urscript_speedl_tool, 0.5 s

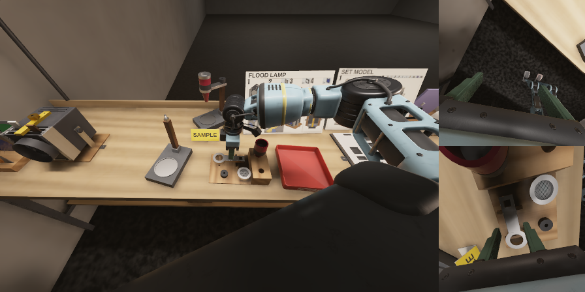R 49 474 388, 1 100 0, -4 0 -100, 44. L -552 201 33, 0 100 0, 92 0 38, 110. Base. Head -22 48. Camera 1344, 0 75 66, 100 0 0

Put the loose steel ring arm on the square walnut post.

speedl(in_tool([0.007, 0.000, 0.042, 0.00, 0.00, 0.00]), a=5) # right
rq_move(152) # right
speedl(in_tool([0.000, 0.000, 0.000, 0.00, 0.00, 0.00]), a=5) # left
rq_move(0) # left
set_base([0.000, 0.000, 0.000])
set_head([0.00, 0.00])
